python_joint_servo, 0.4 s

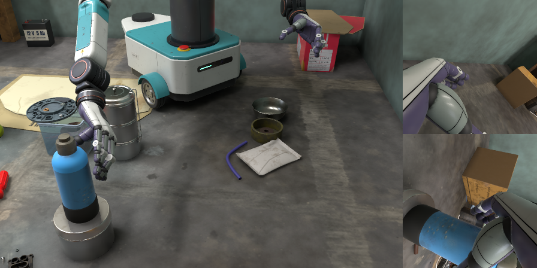R joints 11 29 18 61 -23 6 -15, 450 -636 210, 28 -80 -52, 92 38 -9, 93, tips 15 -10 122, 21 103 119, 4 105 123, -12 104 119, -28 101 99. L joints -3 34 -26 101 15 13 85, 413 99 302, 31 -91 -27, -93 -35 12, 93, tips 15 10 122, 21 -103 119, 4 -105 123, -13 -106 119, -28 -102 98. Torso joints 16. Camera 1126 -833 716, -66 51 -55, 62 79 -1
right.servo_j([0.187, 0.508, 0.313, 1.060, -0.399, 0.104, -0.269])
right.gripper.move(0.093)
right.move_thumb(0.015, -0.010, 0.122)
right.move_index(0.021, 0.103, 0.119)
right.move_middle(0.004, 0.105, 0.123)
right.move_ring(-0.012, 0.104, 0.119)
right.move_little(-0.028, 0.101, 0.099)
left.servo_j([-0.044, 0.587, -0.462, 1.767, 0.265, 0.235, 1.481])
left.gripper.move(0.093)
left.move_thumb(0.015, 0.010, 0.122)
left.move_index(0.021, -0.103, 0.119)
left.move_middle(0.004, -0.105, 0.123)
left.move_ring(-0.013, -0.106, 0.119)
left.move_little(-0.028, -0.102, 0.098)
torso.move(0.016)

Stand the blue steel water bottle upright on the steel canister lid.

right.servo_j([-0.014, 0.469, 0.318, 1.432, -0.379, -0.098, -0.247])
right.move_index(0.021, 0.103, 0.118)
right.move_ring(-0.012, 0.105, 0.119)
left.servo_j([-0.049, 0.588, -0.457, 1.767, 0.266, 0.237, 1.480])
